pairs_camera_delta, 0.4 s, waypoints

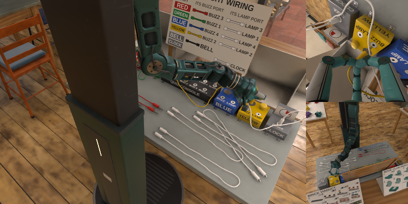R 437 -21 974, 68 33 66, -60 -28 75, 0, tips 0 -9 137, 5 3 133, -8 5 138. Base. Camera 781, 1 -71 -70

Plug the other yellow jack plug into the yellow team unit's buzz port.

position x=-1 y=+5 z=+3 grip=+12 thumb thumb_x=+0 thumb_y=+20 thumb_z=-17 index index_x=-17 index_y=-10 index_z=-17 middle middle_x=+25 middle_y=-14 middle_z=-26 | base forward=+0 left=+0 turn_left=+0.0
